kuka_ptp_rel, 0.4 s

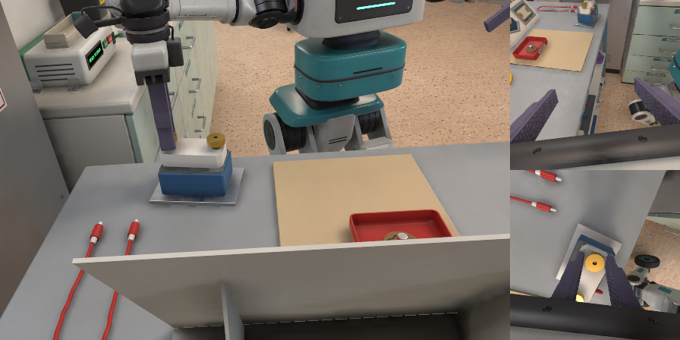R joints 128 78 -108 83 -85 110 103, 398 -540 103, -1 0 -100, -99 16 1, 36. L joints 74 48 -44 94 124 -87 141, 451 110 188, -9 -82 -56, -100 4 9, 128. Torso joints 238. Camera 1065 -589 449, -80 24 -55, 32 95 -6

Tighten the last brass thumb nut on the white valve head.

R: PTP_REL {A1 -0.85, A2 0.16, A3 1.21, A4 0.15, A5 -0.24, A6 0.17, A7 -46.80}
